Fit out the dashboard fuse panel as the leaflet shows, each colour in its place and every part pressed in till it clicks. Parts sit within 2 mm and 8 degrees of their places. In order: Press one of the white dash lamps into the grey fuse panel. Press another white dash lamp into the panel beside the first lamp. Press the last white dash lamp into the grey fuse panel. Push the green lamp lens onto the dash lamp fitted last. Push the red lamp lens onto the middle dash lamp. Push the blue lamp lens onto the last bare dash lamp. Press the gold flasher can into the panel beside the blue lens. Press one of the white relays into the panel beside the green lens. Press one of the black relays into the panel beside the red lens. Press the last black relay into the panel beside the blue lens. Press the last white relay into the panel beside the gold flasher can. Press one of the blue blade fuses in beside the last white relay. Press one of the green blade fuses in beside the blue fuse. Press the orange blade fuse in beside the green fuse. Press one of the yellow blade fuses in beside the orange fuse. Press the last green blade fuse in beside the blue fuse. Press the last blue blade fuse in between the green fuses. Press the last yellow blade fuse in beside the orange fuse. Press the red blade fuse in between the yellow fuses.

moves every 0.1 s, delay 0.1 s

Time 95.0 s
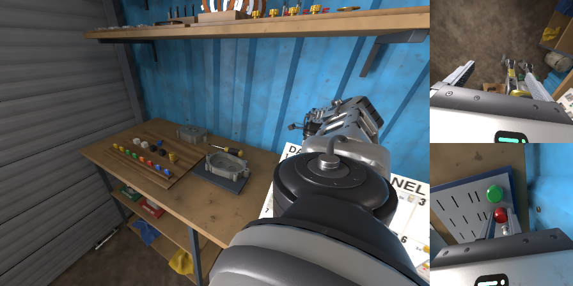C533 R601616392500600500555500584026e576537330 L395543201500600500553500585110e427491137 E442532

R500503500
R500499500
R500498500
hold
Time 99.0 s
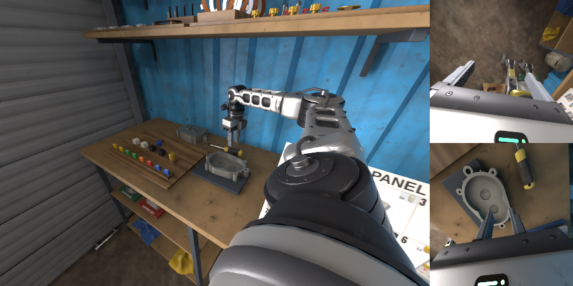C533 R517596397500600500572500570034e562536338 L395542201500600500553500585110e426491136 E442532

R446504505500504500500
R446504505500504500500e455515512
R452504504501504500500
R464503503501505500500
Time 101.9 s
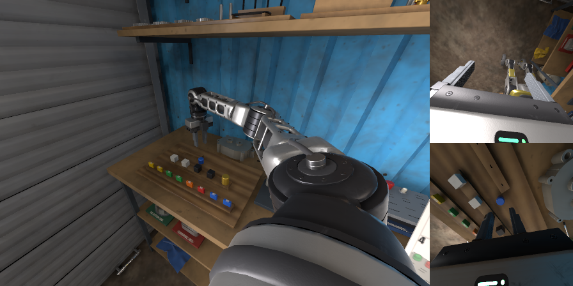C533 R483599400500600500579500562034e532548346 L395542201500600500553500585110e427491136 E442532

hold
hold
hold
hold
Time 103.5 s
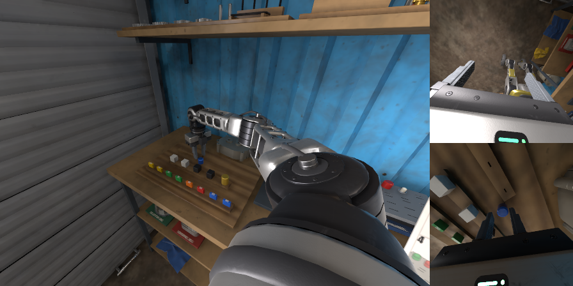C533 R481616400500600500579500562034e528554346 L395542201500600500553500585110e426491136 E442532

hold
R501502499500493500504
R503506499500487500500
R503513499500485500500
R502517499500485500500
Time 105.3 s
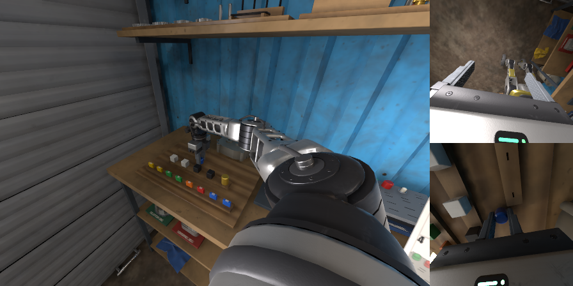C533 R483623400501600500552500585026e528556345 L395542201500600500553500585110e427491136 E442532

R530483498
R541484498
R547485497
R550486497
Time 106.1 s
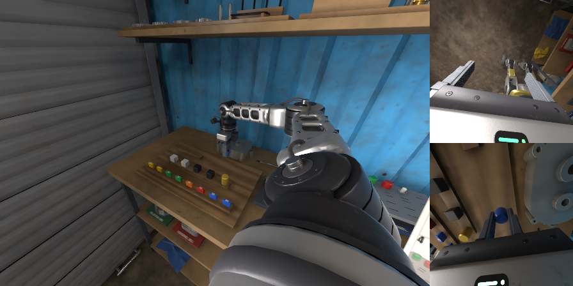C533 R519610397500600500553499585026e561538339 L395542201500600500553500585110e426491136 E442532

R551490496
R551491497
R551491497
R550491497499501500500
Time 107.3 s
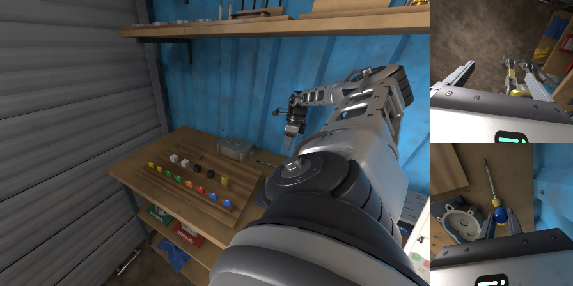C533 R583600393500600500554500584026e578522325 L395542201500600500553500585110e426491136 E442532

R514498500
R507499500500501500500
R502500500
hold
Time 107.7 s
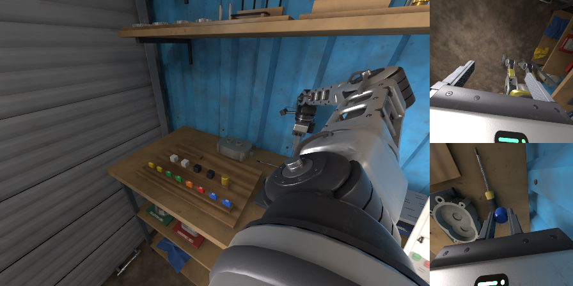C533 R588599393500600499554500584026e578522325 L395542201500600500553500585110e426491136 E442532

hold
B499500500
B494500500
B485500500
B473500501
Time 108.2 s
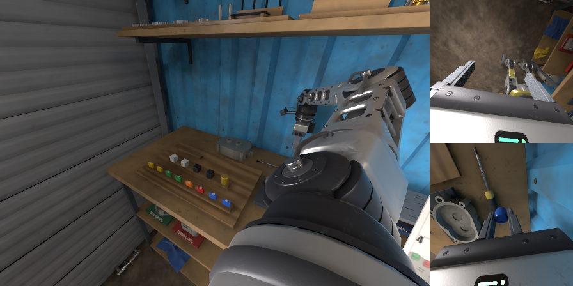C533 R588599393500600499554500584026e579522324 L395543201500600500553500585110e428491135 E442532

B463500501
B454500501
B446500501
B440500501
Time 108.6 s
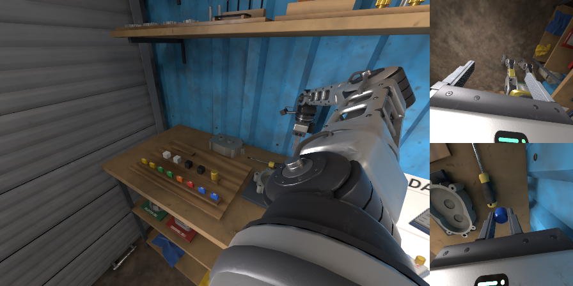C533 R588599393500600499554500584026e581522323 L395543201500600500553500585110e429491134 E442532

B437500501
B435500502
B434500502
B435500501
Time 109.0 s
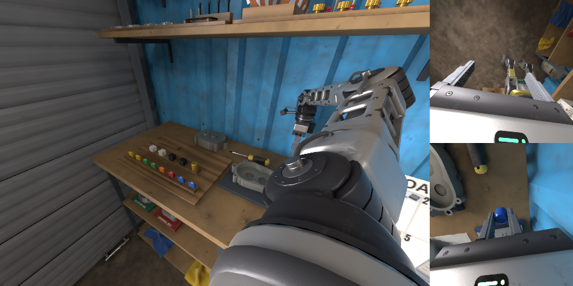C533 R588599393500600500554500584026e581522323 L395542201500600500553500585110e430491134 E442532

B438500501
B444500501
B451500501
B459500501
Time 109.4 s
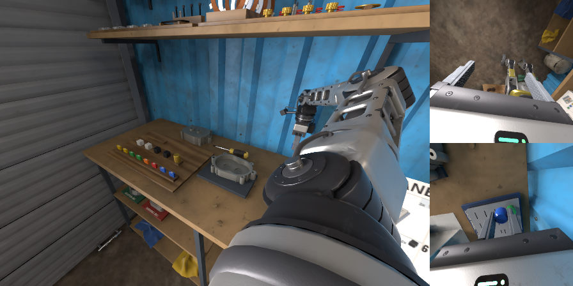C533 R588599393500600500554500584026e579522324 L395542201500600500553500585110e428491135 E442532

B468500501
B478500501
B489500500
hold
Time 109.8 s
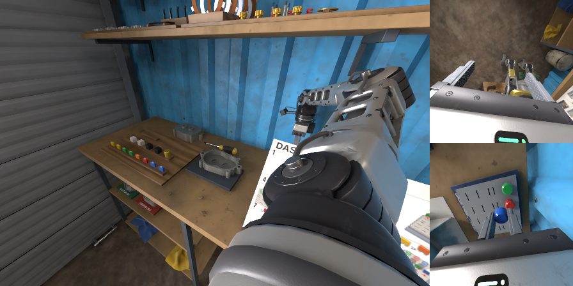C533 R588599393500600500554500584026e578523325 L395542201500600500553500585110e426491136 E442532

hold
hold
hold
R501500500
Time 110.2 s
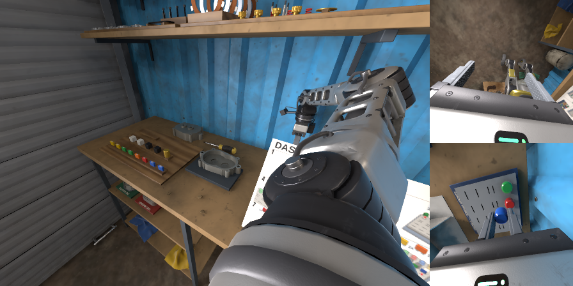C533 R588599393500600500554500584026e578522325 L395542201500600500553500585110e427491136 E442532

R505502499
R510504498
R519507497
R525511497
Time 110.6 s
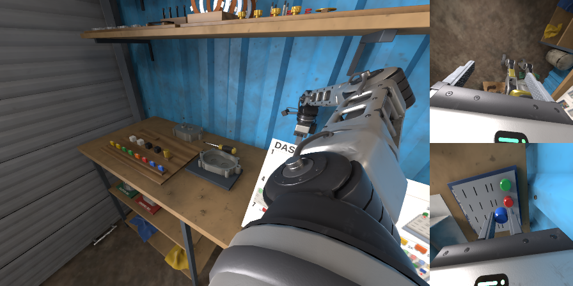C533 R590600392500600500554500584026e578523325 L395542201500600500553500585110e426491136 E442532

R525517497500501500500
R521521497
R512519498
R505514500
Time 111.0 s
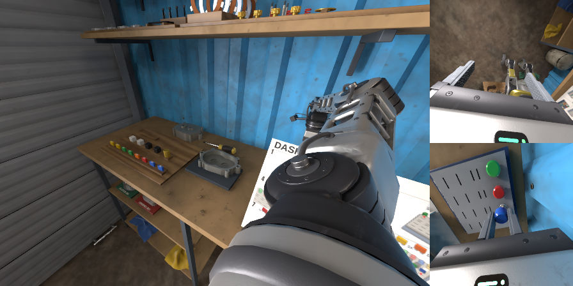C533 R600607391500600499555501583026e577529327 L395542201500600500553500585110e426491136 E442532

R501508500
R500504500
hold
hold
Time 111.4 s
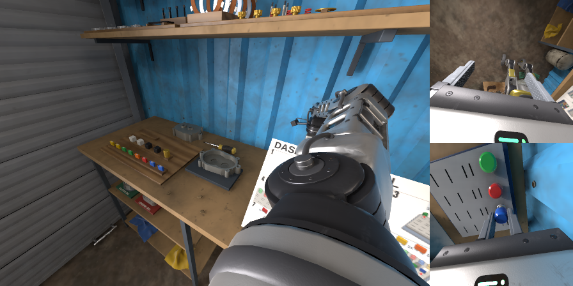C533 R602611391500600499555500583026e576531328 L395542201500600500553500585110e426491136 E442532

hold
R500506500
R499511500
R499510501
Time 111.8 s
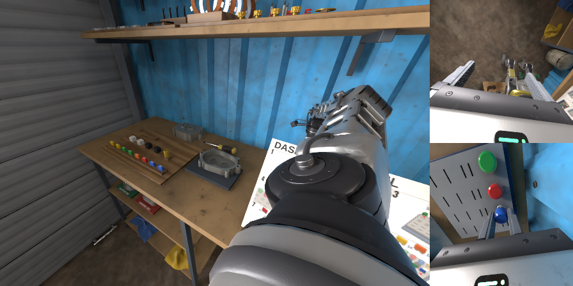C533 R601613391500600500555500583026e575532329 L395542201500600500553500585110e426491136 E442532

R500506500
R500504500
R500503500
hold
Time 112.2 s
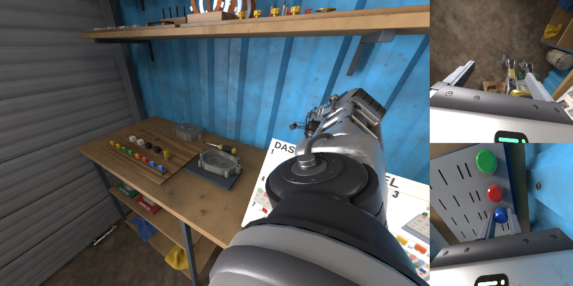C533 R601615391500600500555500583026e574534330 L395542201500600500553500585110e426491136 E442532

hold
hold
R500504500
R500508500
R500509500
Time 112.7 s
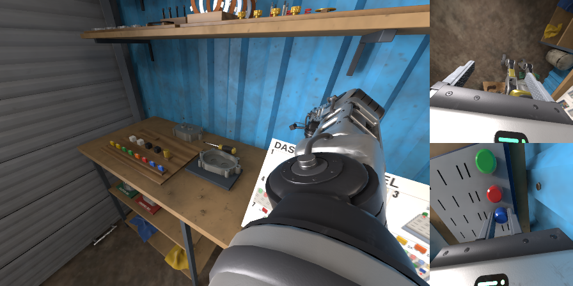C533 R601616391500600500555500583026e574534330 L395542201500600500553500585110e427491136 E442532

R500510500
hold
hold
R500505500
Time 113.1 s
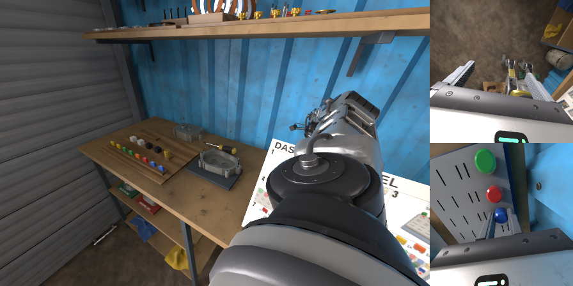C533 R602616392500600500556500583026e574535332 L395543201500600500553500585110e427491137 E442532

R500501500
R500500500
hold
hold
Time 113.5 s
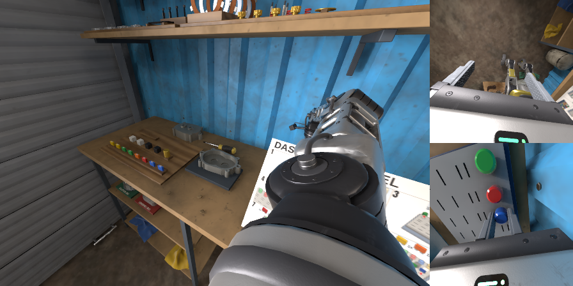C533 R601616391500600500555500583026e574534330 L395542201500600500553500585110e426491136 E442532

R500499500500500500510
R500499500500500500508
hold
hold
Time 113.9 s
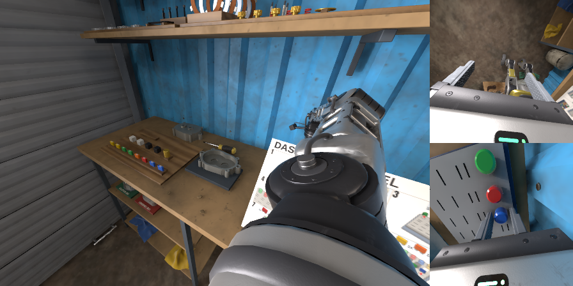C533 R601616391500600500555500583034e574534330 L395542201500600500553500585110e426491136 E442532

hold
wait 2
Re505504497
hold
Re505506496 Le500500500
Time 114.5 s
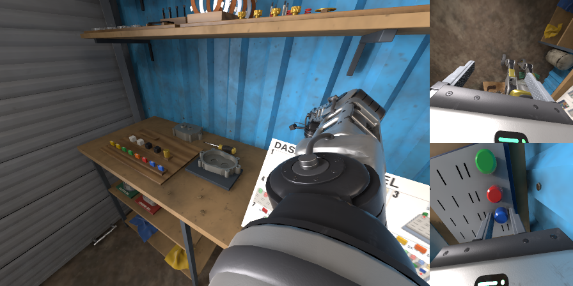C533 R601616391500600500555500583034e575535329 L395542201500600500553500585110e426491136 E442532

hold
Re505506496 Le500500500
hold
Re504506497 Le500500500
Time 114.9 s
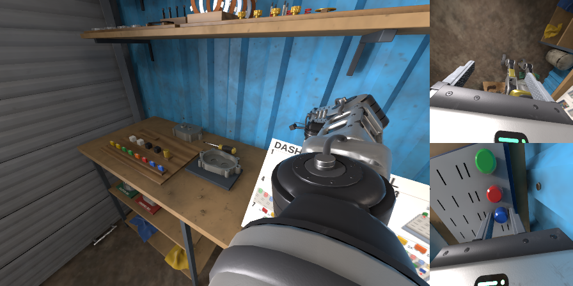C533 R601616391500600500555500583034e577537327 L395542201500600500553500585110e426491136 E442532

hold
hold
hold
hold
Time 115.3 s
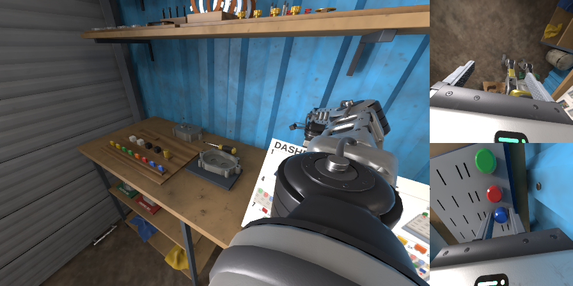C533 R601616391500600500555500583034e578538327 L395542201500600500553500585110e426491136 E442532

hold
R500499500
R500494500
R500487499
R497476499
R491467499500500500508
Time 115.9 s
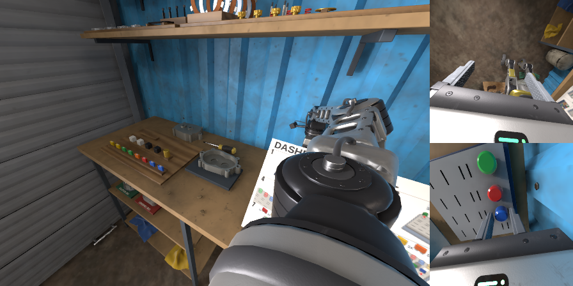C533 R601612391500600500555500583034e580535325 L395542201500600500553500585110e426491136 E442532

R475469498
R459476497
R450483499
R448488500e501495498
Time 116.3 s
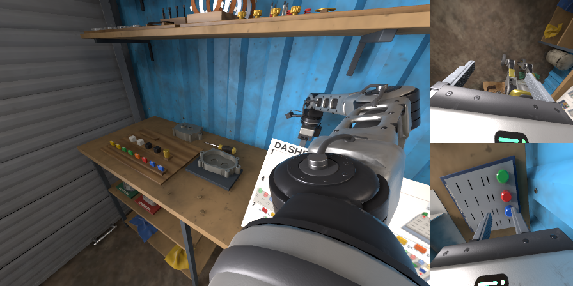C533 R588599390501600500555500583042e583527320 L395542201500600500553500585110e426491136 E442532

R447493502
R446495504
R446497504
R447498505500499501500
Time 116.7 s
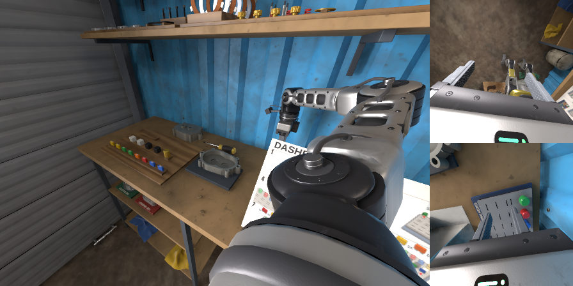C533 R568596391501600500555500583042e581527322 L395542201500600500553500585110e426491136 E442532

R447499505
R447499505
R447499504
R447500504
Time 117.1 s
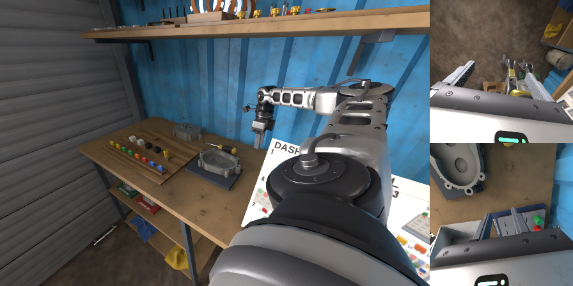C533 R542595394500600500554500584042e573531331 L395542201500600500553500585110e426491136 E442532

R447501504
R447501503
R447501502500499500500
R447502501
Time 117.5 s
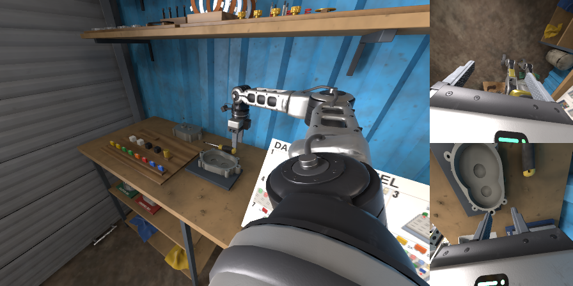C533 R518596395500600500554500584042e561537339 L395542201500600500553500585110e426491136 E442532

R446503500
R446503499e462510514
R447503498
R447502498
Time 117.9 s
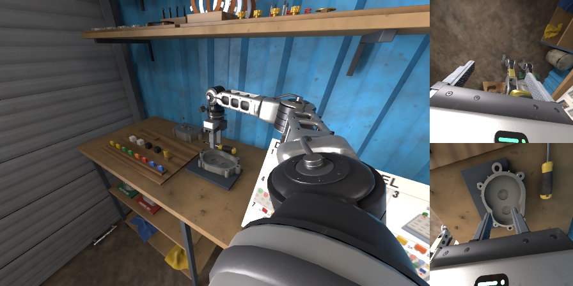C533 R498597395500600499554500584042e548542344 L395542201500600500553500585110e426491136 E442532

R447503497
R449503497
R458503497
R469503498
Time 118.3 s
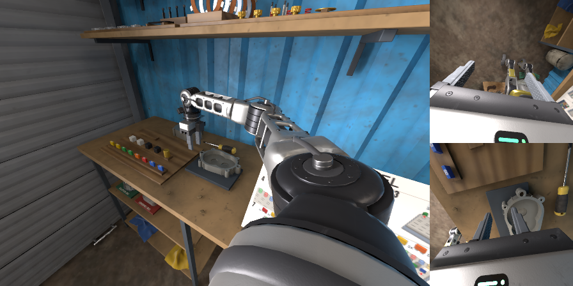C533 R472598394500600499554500584042e525545347 L395542201500600500553500585110e427491136 E442532

R479502499
R486501499
R493500500
R498500500
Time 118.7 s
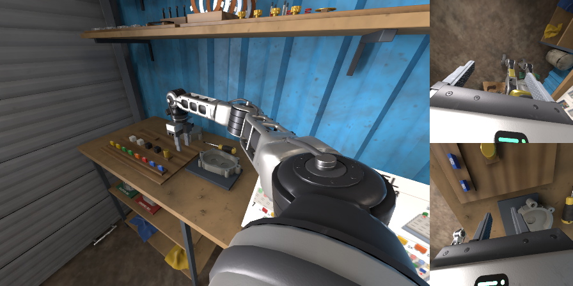C533 R464599393500600500554500584042e518546347 L395542201500600500553500585110e427491136 E442532

hold
hold
B505500500
B517500500
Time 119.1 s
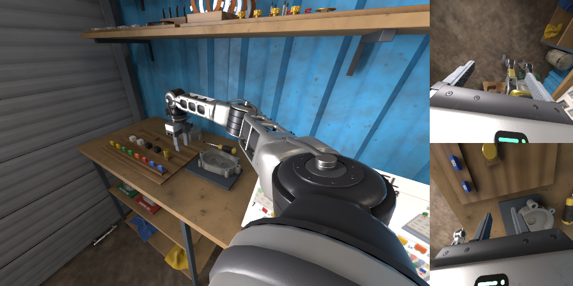C533 R464599393500600500554500584042e519546347 L395542201500600500553500585110e426491136 E442532

B532500499
B545500499
B551500498
B550500498
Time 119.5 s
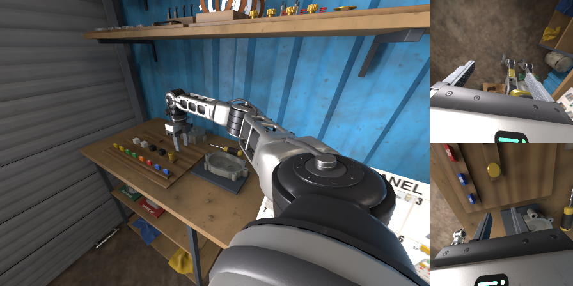C533 R464599393500600500554500584042e516546348 L395542201500600500553500585110e424491138 E442532

B542500499
B528500500
B511500500
hold
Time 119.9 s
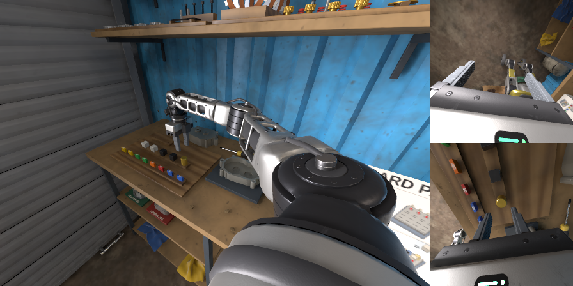C533 R464599393500600500554500584042e520546346 L395543201500600500553500585110e427491136 E442532

hold
hold
hold
hold
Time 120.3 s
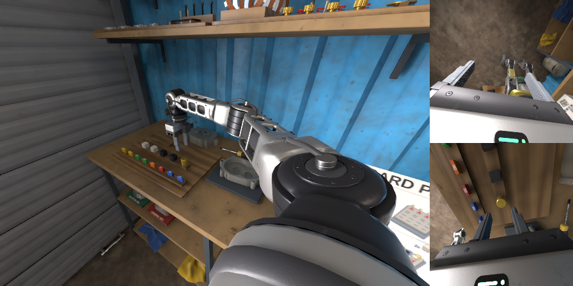C533 R464599393500600500554500584042e519546347 L395542201500600500553500585110e427491136 E442532

hold
R500504500
R500510500
R501519499
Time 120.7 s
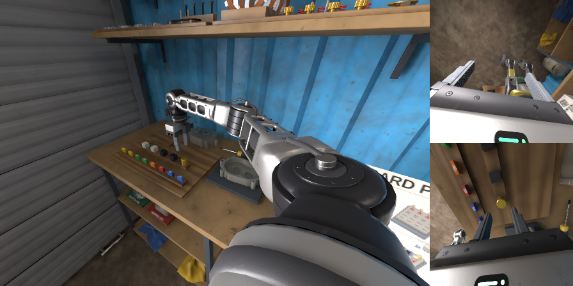C533 R464600393500600500554500584042e519546347 L395542201500600500553500585110e426491136 E442532

R501525499
R500521500
R500515500
R500508500
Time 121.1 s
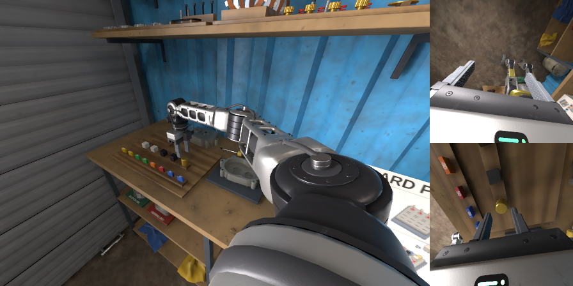C533 R464609393500600500554500584042e518550346 L395542201500600500553500585110e426491136 E442532

R500504500
hold
hold
hold
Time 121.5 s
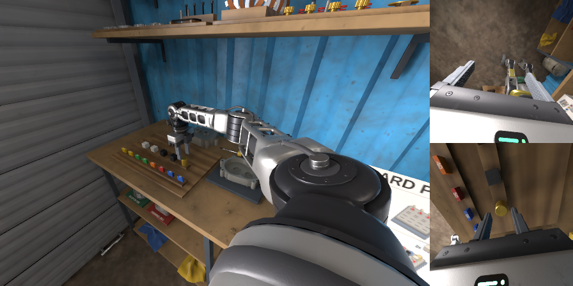C533 R464610393500600500554500584042e518550346 L395542201500600500553500585110e426491136 E442532

R500503500
R500508500
R500516500
R500520500
R500517500
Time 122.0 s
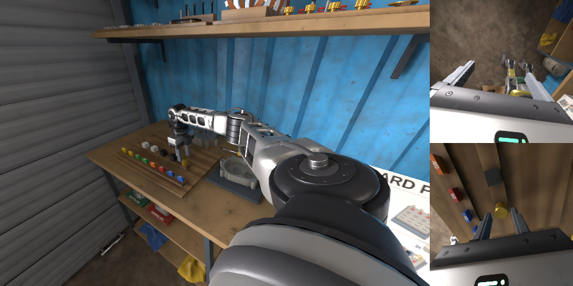C533 R464614393500600500554500584042e518551346 L395542201500600500553500585110e426491136 E442532

R500511500
R500506500
hold
hold
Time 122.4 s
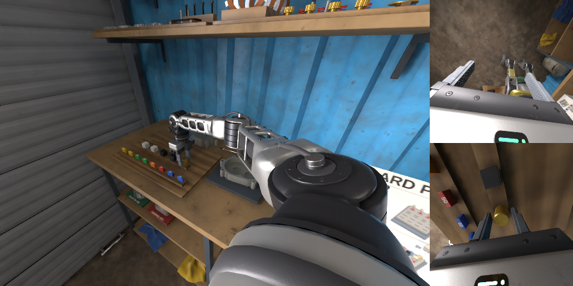C533 R464620393500600500554500584042e516554345 L395542201500600500553500585110e426491136 E442532

R500500500500500500460
R500500500500500500460
R500500500500500500465
R500500500
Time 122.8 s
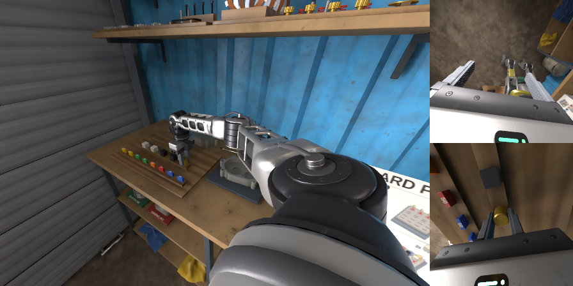C533 R464620393500600500554500584029e516554345 L395542201500600500553500585110e426491136 E442532

R500499500
R500494500
R502487500
R510478500
R521473500
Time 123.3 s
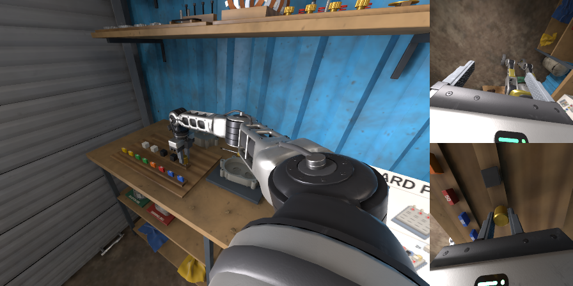C533 R465616393500600500554500584029e518553345 L395542201500600500553500585110e427491136 E442532

R534475499
R544480499
R549485499
R550488499
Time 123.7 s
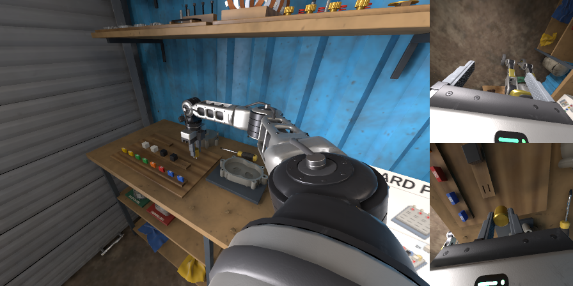C533 R481606393500600500554500584029e533548346 L395542201500600500553500585110e426491136 E442532

R551491498
R551492498
R551493499
R551495499
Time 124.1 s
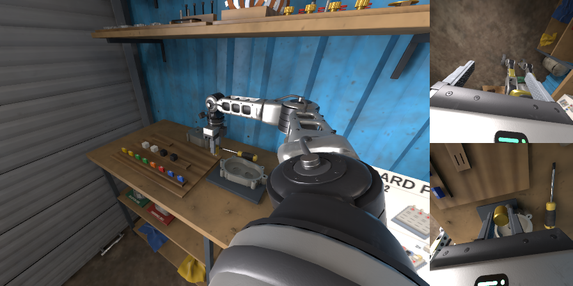C533 R503602392500600500554500584029e552542343 L395542201500600500553500585110e426491136 E442532

R552496499
R552496499
R552496499
R551497499
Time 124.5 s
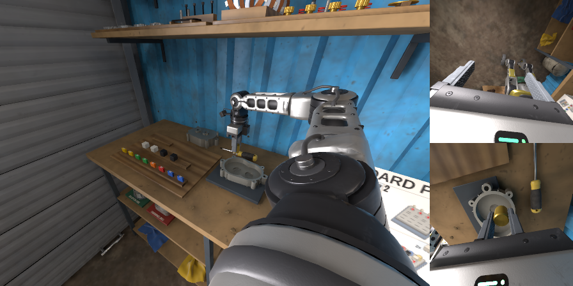C533 R526600392500600500554500584029e567534335 L395542201500600500553500585110e426491136 E442532

R551498499e521488482
R551498499500501500500e519492483
R552498499
R552498499
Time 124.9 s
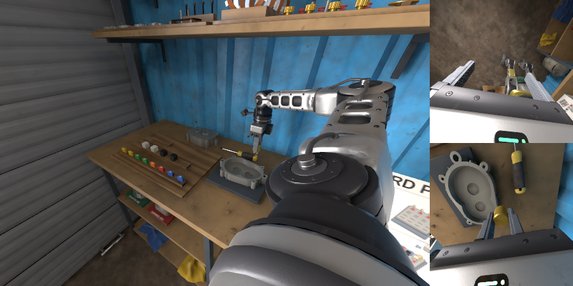C533 R548599391499600500554500584029e576528328 L395542201500600500553500585110e426491136 E442532

R552499498
R551500498
R551500499
R550500499
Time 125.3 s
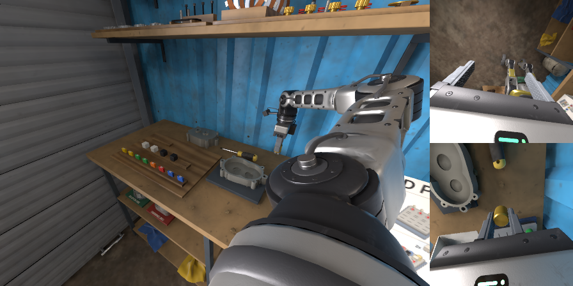C533 R574599390499600500554501584029e582525321 L395542201500600500553500585110e426491136 E442532

R541500499
R530500500
R520500500
R513500500
